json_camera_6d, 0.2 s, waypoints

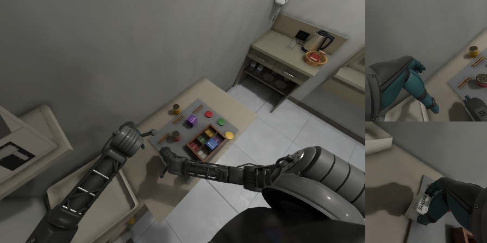R -106 231 842, 0 47 88, -56 -73 39, 56, tips 15 10 125, 24 81 126, 7 81 126, -10 40 66. L -210 69 610, 0 48 88, 55 73 -40, 96, tips 15 12 123, 21 -106 124, 4 -106 125, -13 -107 122. Base. Camera 927, 0 -47 -88
{"right": {"position": [-0.106, 0.231, 0.842], "rotation": [-0.830, 0.490, -0.266, -0.557, -0.733, 0.391], "gripper": 0.056, "thumb": [0.015, 0.010, 0.125], "index": [0.024, 0.081, 0.126], "middle": [0.007, 0.081, 0.126], "ring": [-0.010, 0.040, 0.066]}, "left": {"position": [-0.210, 0.069, 0.610], "rotation": [0.834, -0.485, 0.263, 0.552, 0.734, -0.397], "gripper": 0.096, "thumb": [0.015, 0.012, 0.123], "index": [0.021, -0.106, 0.124], "middle": [0.004, -0.106, 0.125], "ring": [-0.013, -0.107, 0.122]}, "base": [0.000, 0.000, 0.000]}

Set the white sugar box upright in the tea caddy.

{"right": {"position": [-0.106, 0.231, 0.842], "rotation": [-0.830, 0.490, -0.265, -0.557, -0.732, 0.392], "gripper": 0.055, "thumb": [0.015, 0.012, 0.125], "index": [0.024, 0.084, 0.126], "middle": [0.007, 0.079, 0.125], "ring": [-0.010, 0.040, 0.064]}, "left": {"position": [-0.210, 0.069, 0.610], "rotation": [0.834, -0.485, 0.263, 0.552, 0.734, -0.397], "gripper": 0.096, "thumb": [0.015, 0.012, 0.123], "index": [0.021, -0.106, 0.124], "middle": [0.004, -0.106, 0.125], "ring": [-0.013, -0.107, 0.122]}, "base": [0.000, 0.000, 0.000]}
